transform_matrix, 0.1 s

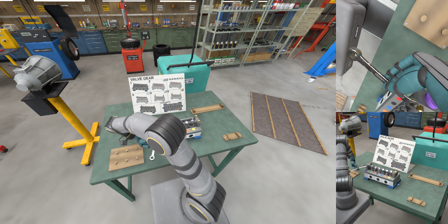R 327 132 130, -31 -94 -13, 9 11 -99, 0, tips 12 33 105, 20 44 105, 5 46 105. Base. Camera 19 140 652, 70 -18 -70, -24 -97 0
matrix: -0.946 0.088 -0.313 0.327 0.322 0.113 -0.940 0.132 -0.047 -0.990 -0.135 0.130; gripper: 0.000; thumb: 0.012 0.033 0.105; index: 0.020 0.044 0.105; middle: 0.005 0.046 0.105
base: 0.000 0.000 0.000

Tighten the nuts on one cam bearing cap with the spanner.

matrix: -0.916 0.126 -0.381 0.334 0.398 0.176 -0.900 0.133 -0.047 -0.976 -0.212 0.145; thumb: 0.013 0.047 0.100; index: 0.018 0.037 0.102; middle: 0.005 0.040 0.102
